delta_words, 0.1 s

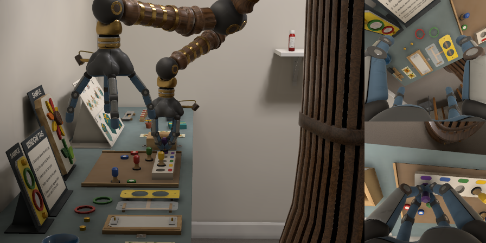R -65 501 2049, -4 100 -1, -66 -3 -75, 8, tips 0 -12 179, 13 0 178, 0 15 179, -15 0 179. L -192 286 1504, 0 100 0, -20 0 98, 195, tips 0 110 179, 110 0 179, 0 -110 179, -110 0 179. Base. Camera 1365, 0 20 98, 100 0 0

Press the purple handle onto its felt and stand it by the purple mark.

R down 8 tipaway 0 close 8t500513493i483500490m500480488r518500490 L right 0 B500500500
